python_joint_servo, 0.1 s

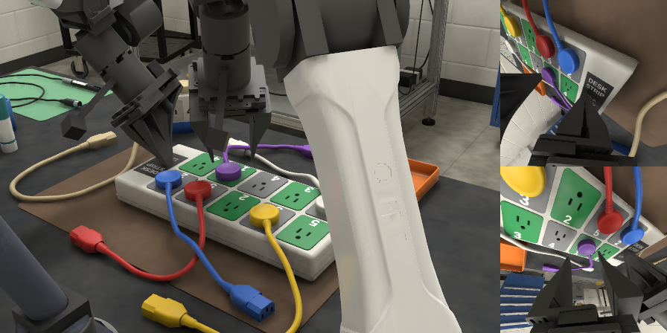R joints 55 34 70 56 94 12, 332 77 78, 26 24 -93, -66 75 1, 49. L joints 5 -6 134 32 59 15, 309 180 50, 26 -54 -80, 0 83 -56, 0. Camera -189 -368 419, 69 55 -47, 61 -79 -4
right.servo_j([0.954, 0.590, 1.221, 0.973, 1.646, 0.214])
right.gripper.move(0.049)
left.servo_j([0.086, -0.110, 2.330, 0.562, 1.030, 0.268])
left.gripper.move(0.000)

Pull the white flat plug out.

right.servo_j([0.915, 0.492, 1.340, 0.957, 1.641, 0.209])
